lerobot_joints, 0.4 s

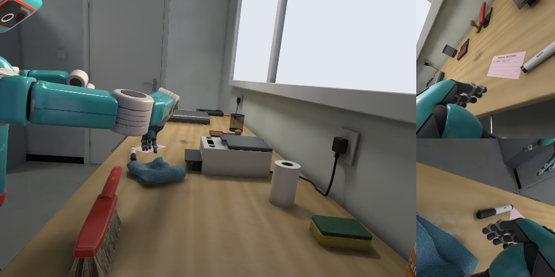R joints 88 28 -78 64 101 -74 -48, 430 -76 63, -2 -15 -99, 16 98 -15, 54, tips 10 -1 82, 14 63 83, 3 63 83, -8 63 80, -19 63 70. L joints 94 59 -84 96 72 -57 27, 440 190 103, 6 -1 -100, -97 25 -6, 63, tips 10 8 81, 14 -68 82, 3 -70 83, -9 -70 81, -18 -67 68. Torso joints 325. Camera -61 -677 287, 77 60 -22, 63 -77 9
{"right_j1.pos": 88.0, "right_j2.pos": 27.6, "right_j3.pos": -78.4, "right_j4.pos": 63.7, "right_j5.pos": 101.0, "right_j6.pos": -74.1, "right_j7.pos": -47.9, "right_grip.pos": 85, "right_thumb_x.pos": 10.2, "right_thumb_y.pos": -0.8, "right_thumb_z.pos": 82.2, "right_index_x.pos": 14.1, "right_index_y.pos": 62.7, "right_index_z.pos": 83.0, "right_middle_x.pos": 2.7, "right_middle_y.pos": 62.7, "right_middle_z.pos": 82.9, "right_ring_x.pos": -8.2, "right_ring_y.pos": 63.1, "right_ring_z.pos": 80.4, "right_little_x.pos": -18.7, "right_little_y.pos": 63.0, "right_little_z.pos": 70.4, "left_j1.pos": 93.8, "left_j2.pos": 58.5, "left_j3.pos": -84.4, "left_j4.pos": 96.2, "left_j5.pos": 71.8, "left_j6.pos": -57.3, "left_j7.pos": 27.4, "left_grip.pos": 100, "left_thumb_x.pos": 9.9, "left_thumb_y.pos": 8.0, "left_thumb_z.pos": 81.2, "left_index_x.pos": 14.0, "left_index_y.pos": -68.3, "left_index_z.pos": 82.5, "left_middle_x.pos": 2.8, "left_middle_y.pos": -69.8, "left_middle_z.pos": 82.6, "left_ring_x.pos": -8.5, "left_ring_y.pos": -69.9, "left_ring_z.pos": 80.5, "left_little_x.pos": -18.5, "left_little_y.pos": -67.1, "left_little_z.pos": 68.2, "t1.pos": 325.4}

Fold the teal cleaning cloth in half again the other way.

{"right_j1.pos": 89.0, "right_j2.pos": 22.8, "right_j3.pos": -81.2, "right_j4.pos": 54.9, "right_j5.pos": 98.4, "right_j6.pos": -78.4, "right_j7.pos": -53.4, "right_grip.pos": 85, "right_thumb_x.pos": 10.3, "right_thumb_y.pos": -1.0, "right_thumb_z.pos": 82.1, "right_index_x.pos": 14.1, "right_index_y.pos": 62.9, "right_index_z.pos": 83.0, "right_middle_x.pos": 2.8, "right_middle_y.pos": 62.9, "right_middle_z.pos": 82.9, "right_ring_x.pos": -8.2, "right_ring_y.pos": 63.3, "right_ring_z.pos": 80.4, "right_little_x.pos": -18.6, "right_little_y.pos": 63.2, "right_little_z.pos": 70.3, "left_j1.pos": 93.8, "left_j2.pos": 58.6, "left_j3.pos": -84.4, "left_j4.pos": 96.3, "left_j5.pos": 71.8, "left_j6.pos": -57.3, "left_j7.pos": 27.5, "left_grip.pos": 100, "left_thumb_x.pos": 10.0, "left_thumb_y.pos": 7.4, "left_thumb_z.pos": 81.3, "left_index_x.pos": 13.9, "left_index_y.pos": -69.7, "left_index_z.pos": 82.5, "left_middle_x.pos": 2.8, "left_middle_y.pos": -69.9, "left_middle_z.pos": 82.6, "left_ring_x.pos": -8.5, "left_ring_y.pos": -70.2, "left_ring_z.pos": 80.4, "left_little_x.pos": -18.4, "left_little_y.pos": -67.2, "left_little_z.pos": 68.1, "t1.pos": 325.4}
